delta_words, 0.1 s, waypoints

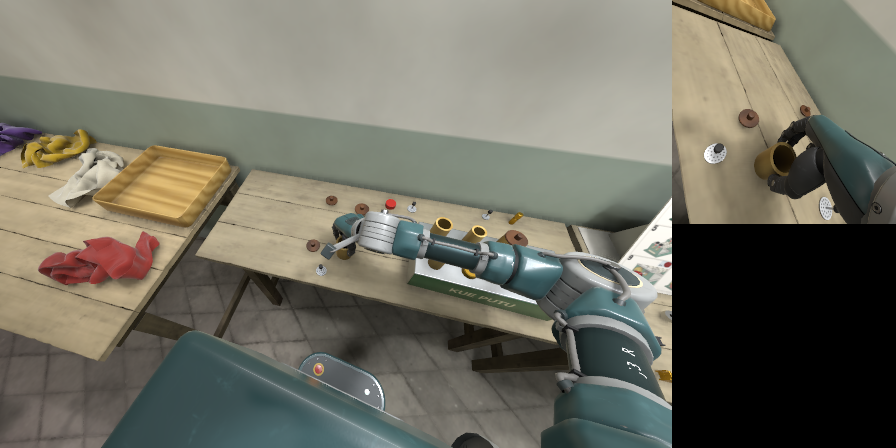R 24 562 321, -1 100 0, -42 0 91, 46, tips 15 15 125, 24 76 126, 6 76 125, -10 40 66, -21 39 60. Base. Camera 618, 0 82 57, 100 0 0

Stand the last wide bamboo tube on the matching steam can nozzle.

R right 14 up 34 near 4 tipaway 1 close 18t501518497i499491499m500492498r500500495l501500496 B500499500
